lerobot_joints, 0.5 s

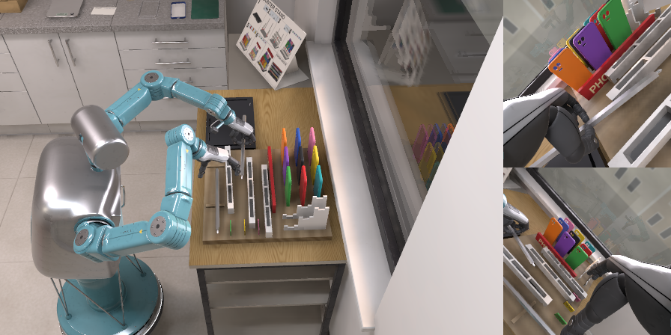R joints 140 25 -80 99 87 -98 73, 539 -73 274, 0 0 -100, 100 0 0, 96, tips 15 -12 123, 21 106 124, 4 106 125. L joints 119 48 -98 91 77 -58 35, 675 239 66, 0 0 -100, -97 23 0, 2, tips 18 -34 107, 18 -57 108, 6 -44 65. Torso joints 126. Base. Camera 460 -1119 1466, 12 66 -75, 98 -18 0
{"right_j1.pos": 140.0, "right_j2.pos": 25.3, "right_j3.pos": -80.4, "right_j4.pos": 99.2, "right_j5.pos": 86.5, "right_j6.pos": -98.1, "right_j7.pos": 73.3, "right_grip.pos": 100, "right_thumb_x.pos": 15.0, "right_thumb_y.pos": -12.0, "right_thumb_z.pos": 123.1, "right_index_x.pos": 21.2, "right_index_y.pos": 105.6, "right_index_z.pos": 124.3, "right_middle_x.pos": 4.0, "right_middle_y.pos": 106.3, "right_middle_z.pos": 125.3, "left_j1.pos": 118.7, "left_j2.pos": 47.9, "left_j3.pos": -97.8, "left_j4.pos": 91.0, "left_j5.pos": 76.7, "left_j6.pos": -58.3, "left_j7.pos": 35.3, "left_grip.pos": 2, "left_thumb_x.pos": 17.8, "left_thumb_y.pos": -33.5, "left_thumb_z.pos": 106.5, "left_index_x.pos": 18.4, "left_index_y.pos": -57.0, "left_index_z.pos": 108.3, "left_middle_x.pos": 6.4, "left_middle_y.pos": -43.9, "left_middle_z.pos": 65.0, "t1.pos": 126.3, "forward.pos": 0.0, "left.pos": 0.0, "turn_left.pos": 0.0}

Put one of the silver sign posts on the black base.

{"right_j1.pos": 139.8, "right_j2.pos": 25.3, "right_j3.pos": -80.5, "right_j4.pos": 99.3, "right_j5.pos": 86.4, "right_j6.pos": -97.9, "right_j7.pos": 73.3, "right_grip.pos": 100, "right_thumb_x.pos": 15.0, "right_thumb_y.pos": -12.0, "right_thumb_z.pos": 123.1, "right_index_x.pos": 21.2, "right_index_y.pos": 105.6, "right_index_z.pos": 124.3, "right_middle_x.pos": 4.0, "right_middle_y.pos": 106.3, "right_middle_z.pos": 125.3, "left_j1.pos": 121.7, "left_j2.pos": 54.9, "left_j3.pos": -95.7, "left_j4.pos": 96.7, "left_j5.pos": 67.9, "left_j6.pos": -54.5, "left_j7.pos": 48.8, "left_grip.pos": 0, "left_thumb_x.pos": 17.8, "left_thumb_y.pos": -40.4, "left_thumb_z.pos": 103.5, "left_index_x.pos": 19.4, "left_index_y.pos": -49.0, "left_index_z.pos": 104.2, "left_middle_x.pos": 6.4, "left_middle_y.pos": -44.7, "left_middle_z.pos": 63.8, "t1.pos": 127.7, "forward.pos": 0.1, "left.pos": -0.1, "turn_left.pos": 0.0}
